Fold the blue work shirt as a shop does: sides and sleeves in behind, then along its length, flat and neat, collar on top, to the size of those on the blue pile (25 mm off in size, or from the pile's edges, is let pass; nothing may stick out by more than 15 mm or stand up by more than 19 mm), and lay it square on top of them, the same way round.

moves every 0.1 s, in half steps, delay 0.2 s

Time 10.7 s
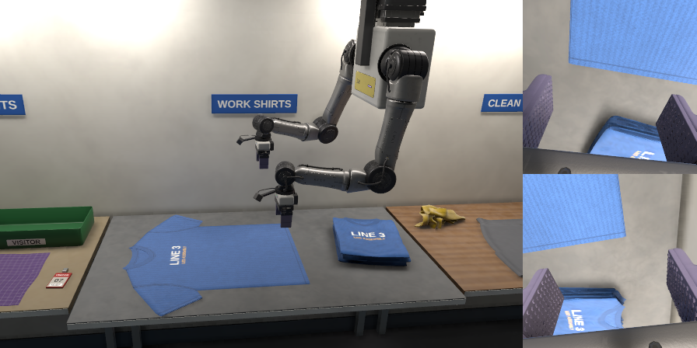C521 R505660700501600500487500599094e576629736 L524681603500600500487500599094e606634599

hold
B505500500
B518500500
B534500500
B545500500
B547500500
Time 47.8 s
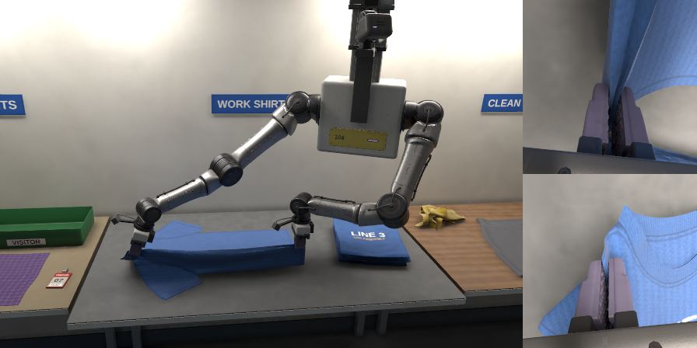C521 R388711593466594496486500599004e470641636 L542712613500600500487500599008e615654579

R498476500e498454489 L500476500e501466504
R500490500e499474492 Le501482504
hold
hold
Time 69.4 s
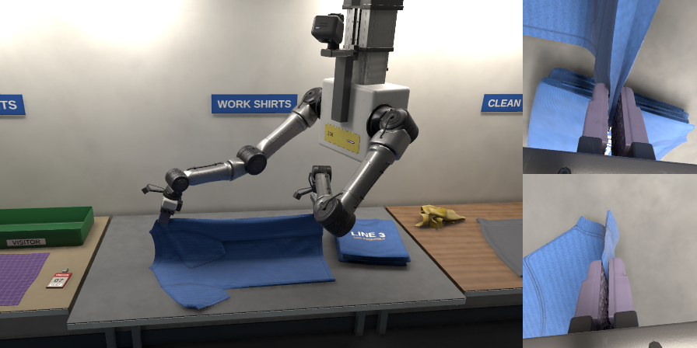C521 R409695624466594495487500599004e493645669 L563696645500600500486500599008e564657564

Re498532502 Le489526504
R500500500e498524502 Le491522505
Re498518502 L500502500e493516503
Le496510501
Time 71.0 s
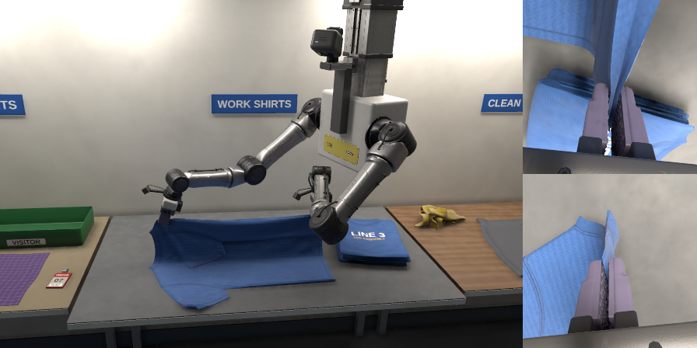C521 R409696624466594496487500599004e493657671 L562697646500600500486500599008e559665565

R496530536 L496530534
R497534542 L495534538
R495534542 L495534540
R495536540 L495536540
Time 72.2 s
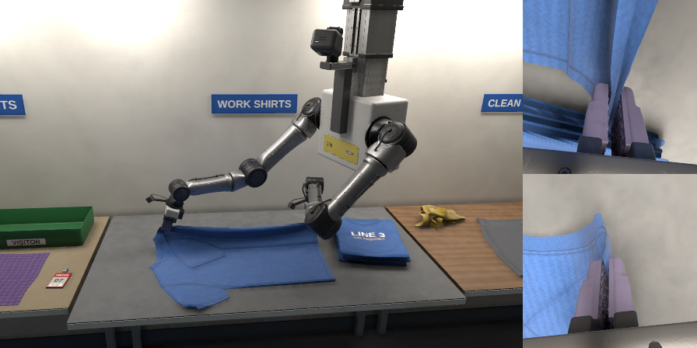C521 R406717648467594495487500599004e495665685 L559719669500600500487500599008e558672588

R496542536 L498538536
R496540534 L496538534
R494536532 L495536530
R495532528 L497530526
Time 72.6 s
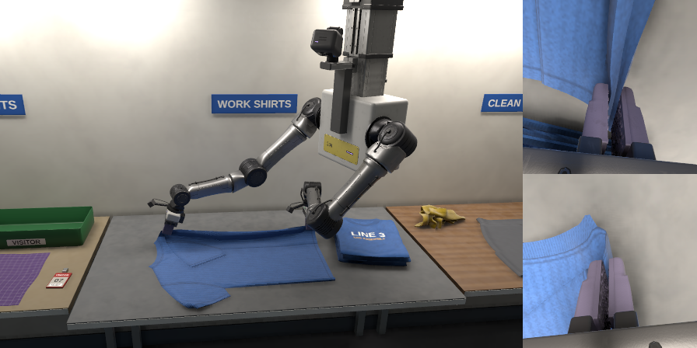C521 R405725655467594495487500599004e494665688 L559726675500600500487500599008e560675594

R496524522 L498526520
R498516514 L497518516
R499512508 L498512510
R499506504
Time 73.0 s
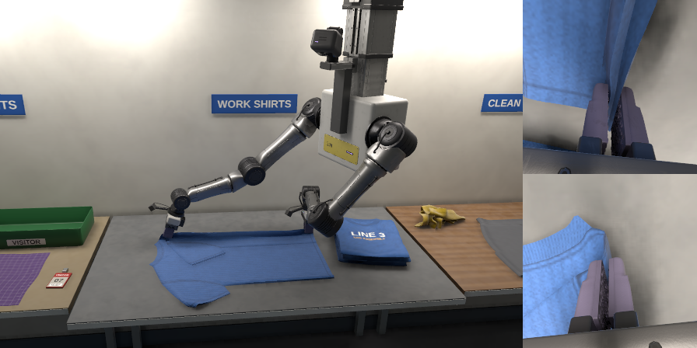C521 R404732661466594495487500599004e493664689 L558734681500600500487500599008e563677601

hold
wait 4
R500500502
hold
hold
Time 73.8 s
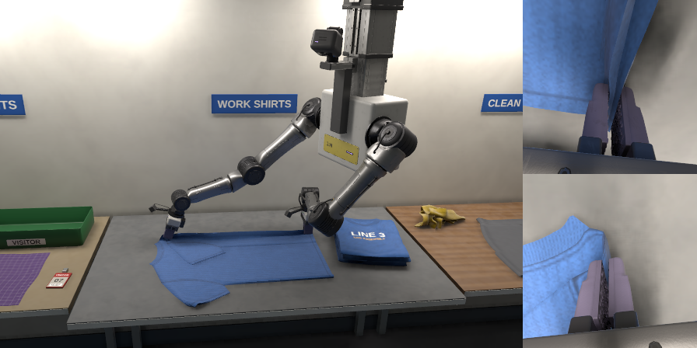C521 R404733662466594495487500599004e493664689 L558735682500600500487500599008e563677601

hold
R500500502500500500516 L500500502500500500512
R500500502500500500530 L500500502500500500526
R499500504 L499498504
R499498506500500500540 L499498506500500500540
R498498510500500500540 L498498510
R498498510502500500540 L498498510500500500534
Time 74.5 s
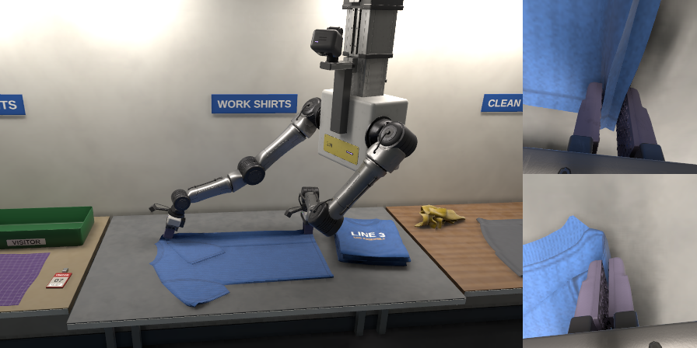C521 R404733663467594495487500599004e493664690 L557734683500600500487500599026e563677602

R500498510502500500540 L498498510
R501498508500500500540 L499498508500500500522
R500498510500502500540 L501498508
R499498508500500500534 L499498508
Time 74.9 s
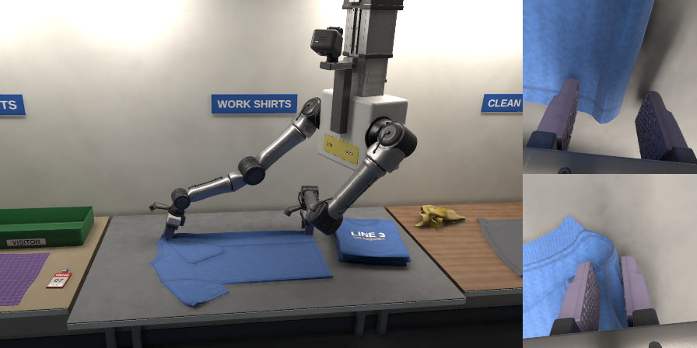C521 R403732665466594496487500599027e493665691 L557734685500600500487500599058e563677604

R499496504 L499496506
R500496502 L500494502
R500490502 L500490500
R500482500 L500482500e488492498
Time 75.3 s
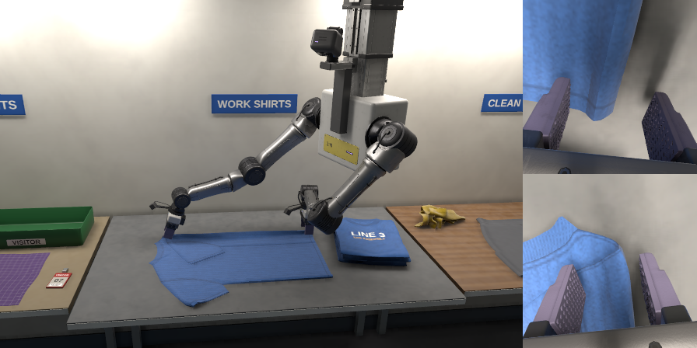C521 R403732666466594496487500599055e493665692 L557733686500600500487500599066e563677605

R499470496 L500472498
R501462494 L499462494
R502452490 L500450490
R502444486 L502442488
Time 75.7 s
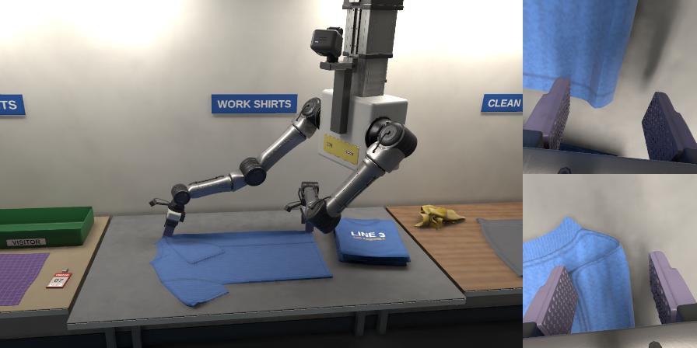C521 R403727666466594496487500599066e494667694 L557729686500600500487500599066e561676605

R500440486 L502442486
R500444486 L500446486
R502456488 L500456488e486486489
R501468492 L501468492e487488494
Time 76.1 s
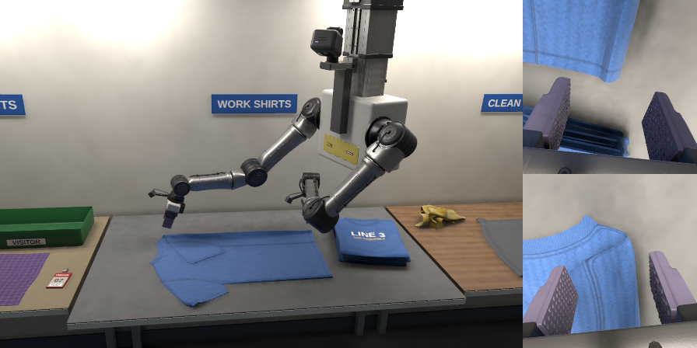C521 R404715663466594496487500599066e495668695 L557717683500600500487500599066e559674602

R501484496 L501484496
hold
hold
hold
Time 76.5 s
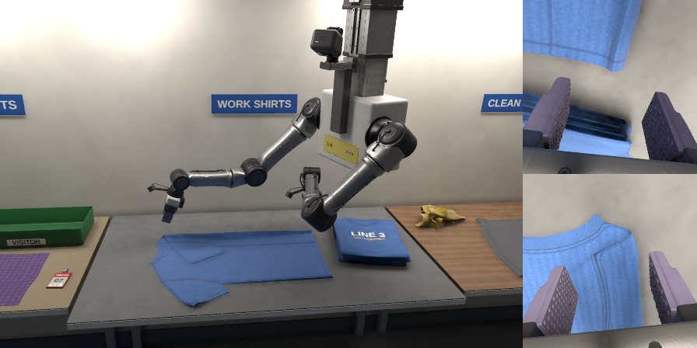C521 R404710662466594496487500599066e495668694 L558711682500600500487500599066e556672600

B500500503
B500500511
B500500523
B500500535
B500500547
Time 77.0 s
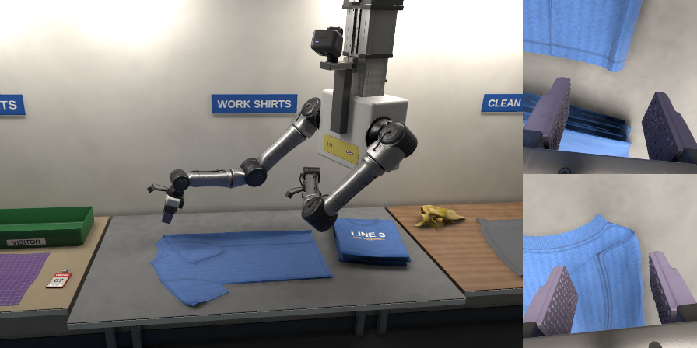C521 R404710660466594495485500599066e495668693 L557711681500600500486500599066e557672600

L500500498 B500500556
B500500565
B500500571
B500500576
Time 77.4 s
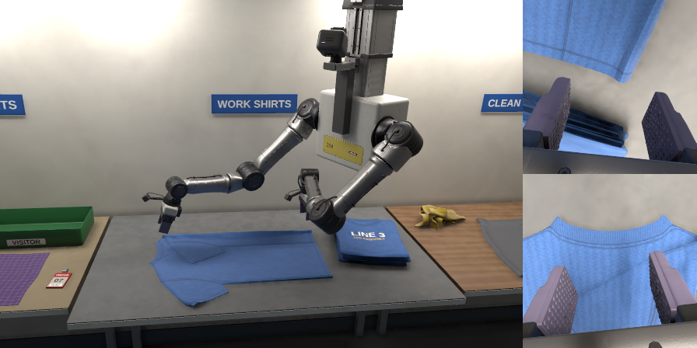C521 R405710634467594491473500596066e491668679 L555711676500600500473500596066e565672595

B500500579
B500500580
B500500578
B500500574
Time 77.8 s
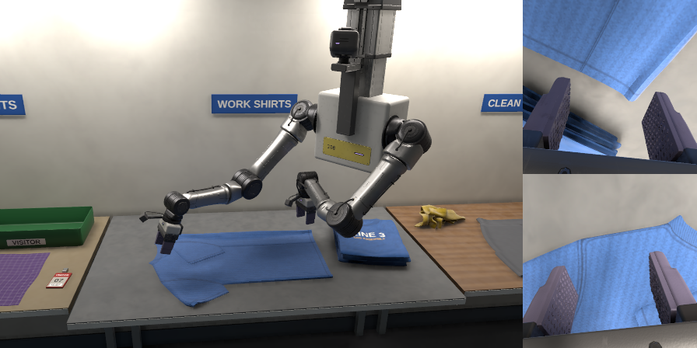C521 R415710593470594484452500588066e489668655 L552711666500600500453500588066e579672589

B500500569
B500500562
B500500553
B500500543
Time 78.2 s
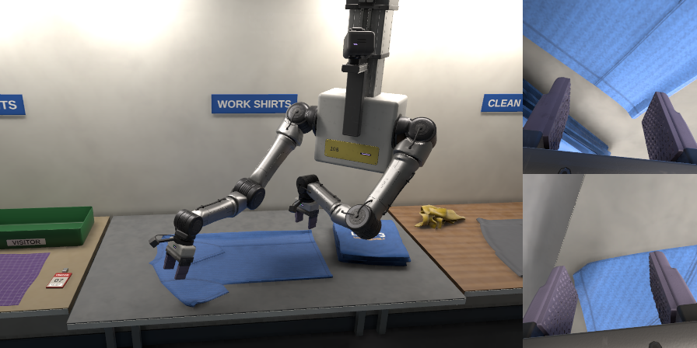C521 R434710554474594478434500575066e492668631 L551711655500600500434500576066e595672586

B500500532
B500500520
hold
hold
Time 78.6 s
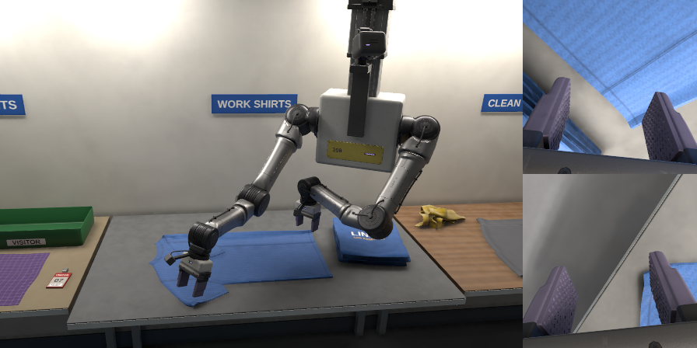C521 R449710533477594475425500566066e497668617 L552711649500600500425500566066e605672587

hold
hold
hold
R499500504500502498500 L503500494500502500500
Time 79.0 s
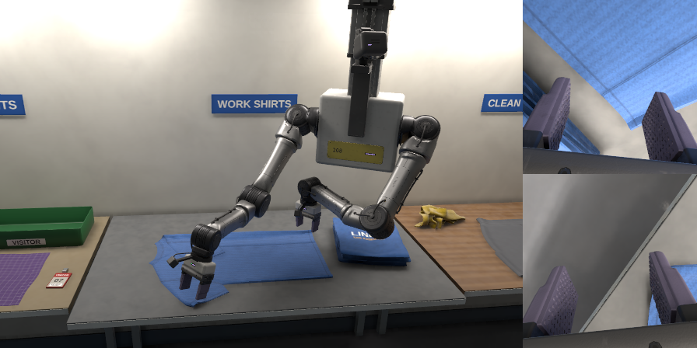C521 R451710531478594475424500565066e497668616 L552711648500600500424500565066e605672587

R499502508502506498497 L504502487500506500497
R500504512503512496500 L509504473500512500500
R499504516503516492500 L513504464500516500500
R498506522504522491500 L517504452500522500500
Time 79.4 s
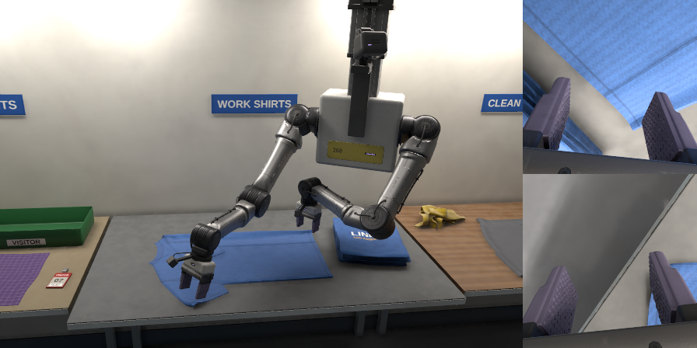C521 R451710532478594476425500566066e497668616 L553711647500600500425500567066e606672585

R497506528506526489500 L518506442500526500491
R498508532506528487494 L522506435500528500500
R498508532506530487490 L522506433500530500497
R498508534508532487500 L522508433500532500500
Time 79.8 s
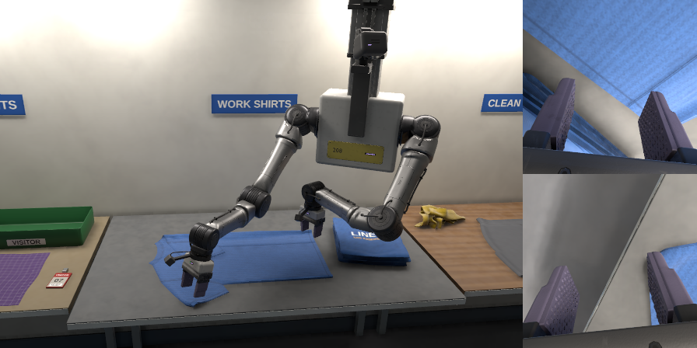C521 R450711537482597483438502579059e498669617 L556713636500600500438500579057e613667574

R498506532508530487497 L522508433500532500496e532462445
R498506532506530487500 L524506431500530500500e532460447
R498508532506530487497 L522506431500530500497
R498508532508530487500 L522506435500530500500
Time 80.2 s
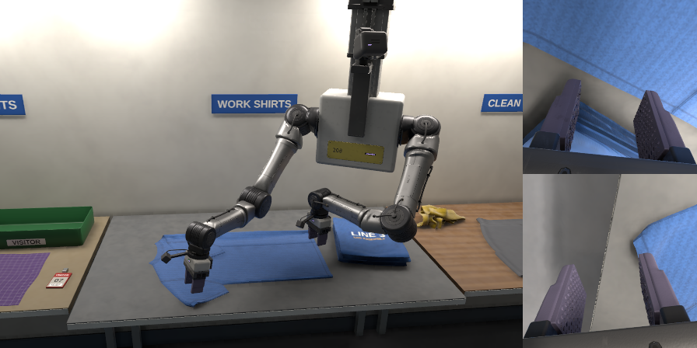C521 R450712543487599490455503589050e498669618 L561714623500600500456500590050e618662565

R498508532508528487500 L521506439500528500500
R497506526506524489500 L517506448500522500500
R498506520503518492497 L513506460500518500497
R500504514503512494500 L509504471498514500500
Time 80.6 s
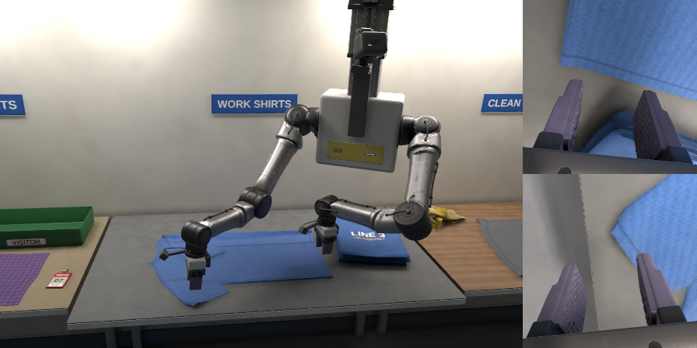C521 R450714550495600497476501597047e498670619 L565715609500600500476500597047e626654555

R500502510503508496500 L507502481498508500500
L504500491500504500500
R500500502500502500500
hold
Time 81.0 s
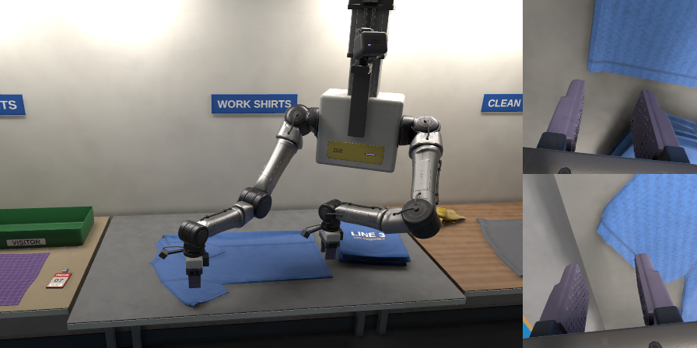C521 R450715553500600500486500599044e498671619 L568716602500600500487500599044e630651552

hold
R500504500 L500506500
R500518500e500516500 L500518500e496514499
R500534500e500534500 L500534500e496530499
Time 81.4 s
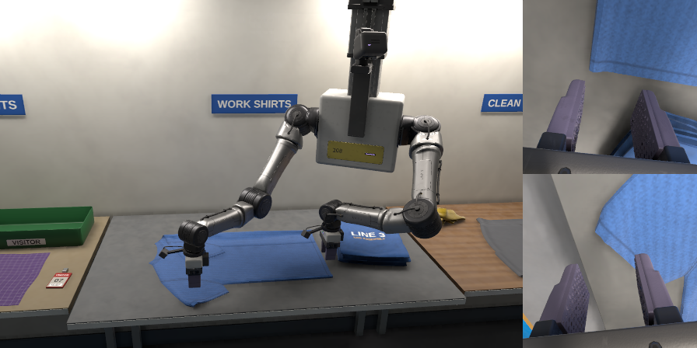C521 R450715554500600500487500599044e498671619 L568716602500600500487500599044e630651552

R500544500e500544500 L500544502e498542500
R500540500e500542500 L500540502e498542500
R500528500e500532500 L500528500e500532500
Re500516500
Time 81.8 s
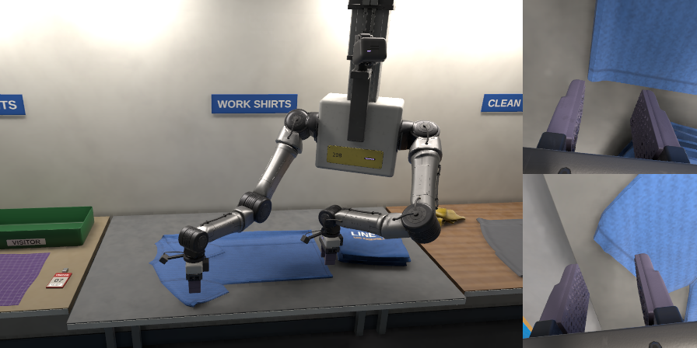C521 R450721554500600500487500599044e498676619 L568722602500600500487500599044e629656552

hold
hold
hold
R498504500 L500504498
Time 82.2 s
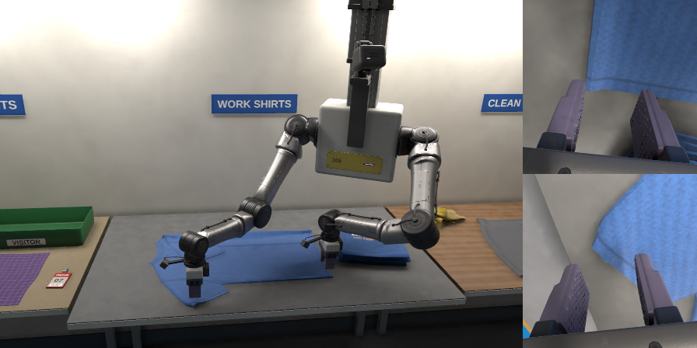C521 R450725554500600500487500599044e498681619 L568726602500600500487500599044e629660552

R494508497 L501508494
R491514496 L502512490
R489518494 L500518490
R489526494 L500524490
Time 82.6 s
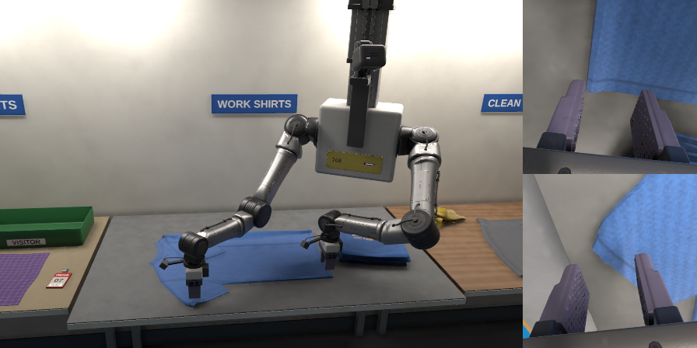C521 R449726553500600500487500599044e498680619 L568727601500600500487500599044e630660552

R489528494 L502526490
R494530497 L501528492
R498530500 L501528496500500498500
R500526500 L500524500
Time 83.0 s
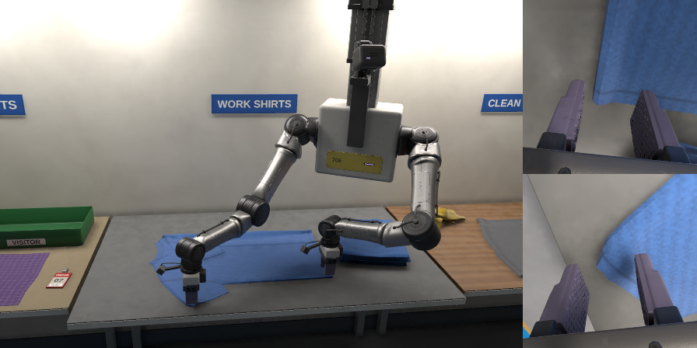C521 R447731552500600500487500599044e496677617 L568731599500600500487500599044e631662552

R500520500 L500518502
R500514500 L500514500
R500512500 L500510500
hold
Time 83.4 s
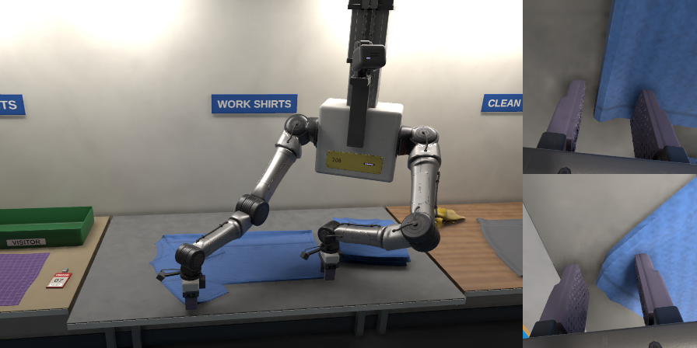C521 R446736552500600500487500599044e496676616 L568737599501600500487500599044e631664554

R500504500500500500493 L500504500500500500493
R501504504 L501504504
R501504508500500500485 L501504506500500500486
R500504510 L501504508
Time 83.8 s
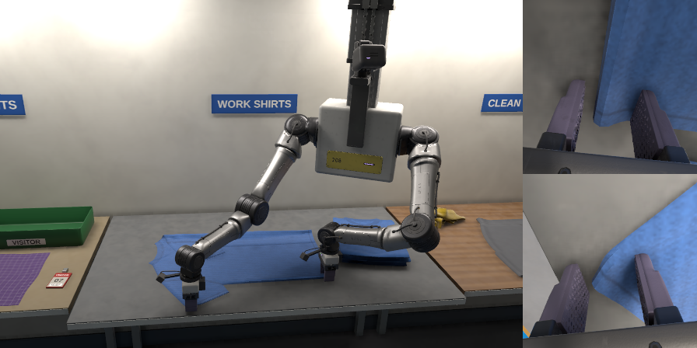C521 R446737552500600500487500599044e495676616 L568737599501600501487500599044e631665554

R500504510500500500483 L501504506498498500490
R501504506 L501504506
R501504508500500498493 L501504506498500500494
R500504510 L501504508
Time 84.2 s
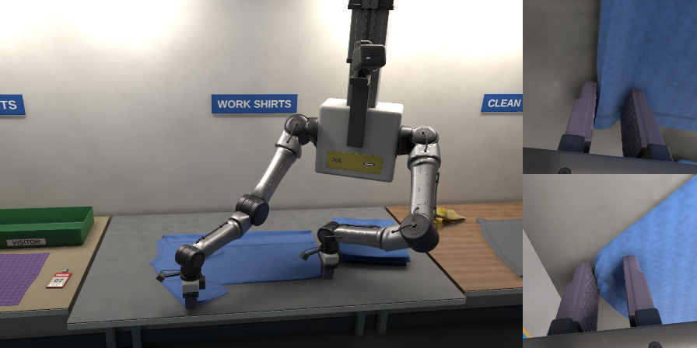C521 R446737553500600501487499599022e496677617 L568737600500600501487499599021e631665555

R500504510500500500494 L501504508498500500494
R502504511 L500504510
R500504510500500500495 L501504508500500500495
R500504510 L501504508
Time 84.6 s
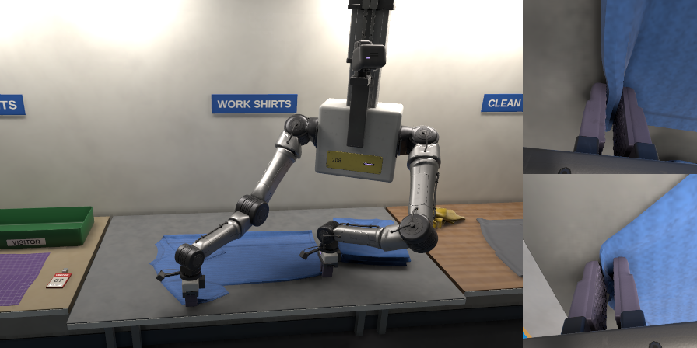C521 R446737555500600501487499599008e496678618 L568737602500600500487500599009e630666555

R500504510 L501504508
R501504508
hold
R501502504
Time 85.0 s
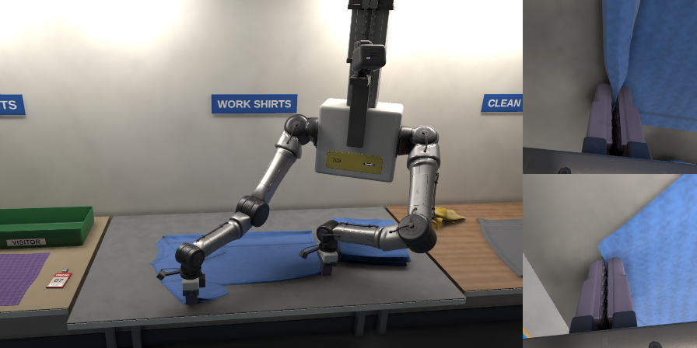C521 R446737556500600500486500599003e496679620 L567737603500600500487500599004e629666556

hold
L501502504
R499502504
L502502502
hold
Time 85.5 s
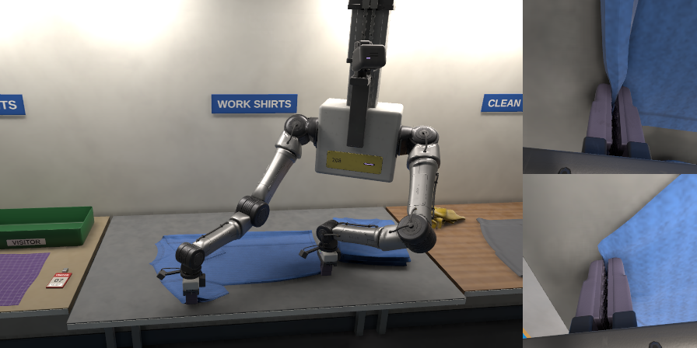C521 R446737556500600500487500599003e496680620 L567737603500600500487500599004e629666556

hold
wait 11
R501494506 L502498502
R500486512 L501494504
R499478518 L501490506e495492495
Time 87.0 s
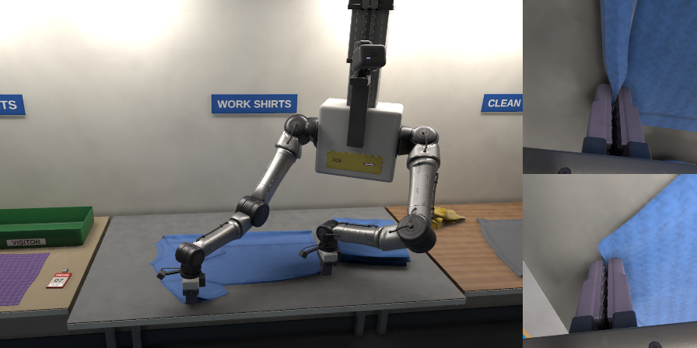C521 R446737557500600501487499599003e496680620 L567737603500600500487500599004e629666556

R496468524 L501484508
R496460532 L499480508
R495454540 L498480510
R496454546 L498480514
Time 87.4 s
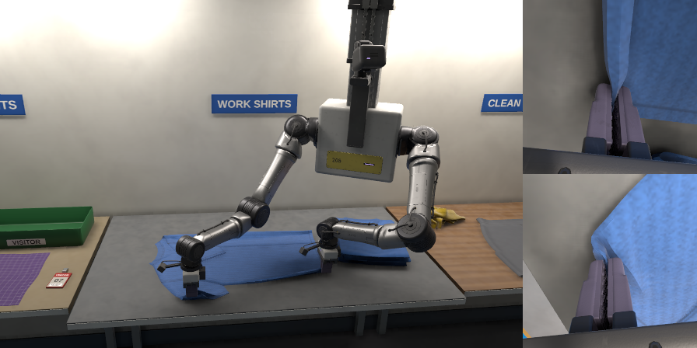C521 R445730562500600500487500599003e497684626 L567734605500600500487500599004e628665555

R496452546 L498480514
R496454546 L498482514
R494456548 L500484514
R494462548500502500500 L500484514
